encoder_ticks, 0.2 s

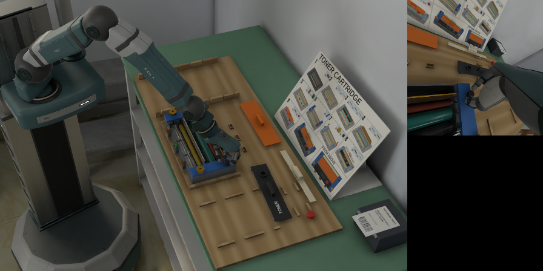R joints -36 45 92 7 1, 570 391 82, -3 0 -100, 82 57 -3, 11, tips 15 28 124, 15 65 126, 7 43 67. Torso joints 674. Base. Camera 1509 -341 1386, -58 40 -71, 57 82 0
1638,2562,3099,2127,2063,11,15,28,124,15,65,126,7,43,67,674,0,0,2048

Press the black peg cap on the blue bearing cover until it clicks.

1638,2546,3105,2137,2063,12,15,28,124,15,65,126,7,43,71,674,0,0,2048
